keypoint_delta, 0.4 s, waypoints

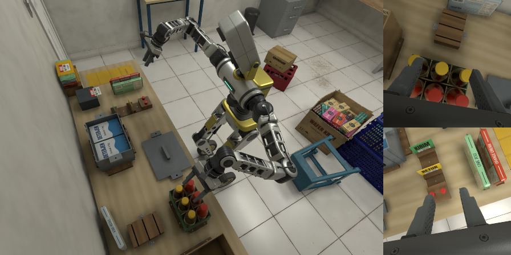R -193 772 1008, -49 85 -19, -34 1 94, 37. L 72 810 280, -52 79 -32, -52 0 85, 70. Base. Camera 1067, 7 81 59, 100 -9 0

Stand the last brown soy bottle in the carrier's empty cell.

R500500500 L573469442 B500500500
